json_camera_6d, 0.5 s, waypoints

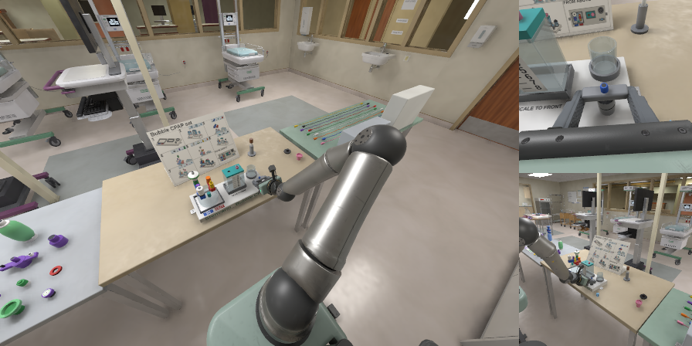R 3 38 880, -46 -16 87, 85 -37 38, 59. Base. Camera 706, 0 -72 -69
{"arm": {"position": [0.003, 0.038, 0.880], "rotation": [-0.262, -0.914, -0.310, 0.848, -0.372, 0.378], "gripper": 0.059}, "base": [0.000, 0.000, 0.000]}

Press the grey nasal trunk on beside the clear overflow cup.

{"arm": {"position": [0.003, 0.039, 0.881], "rotation": [-0.260, -0.912, -0.318, 0.848, -0.373, 0.377], "gripper": 0.049}, "base": [0.000, 0.000, 0.000]}
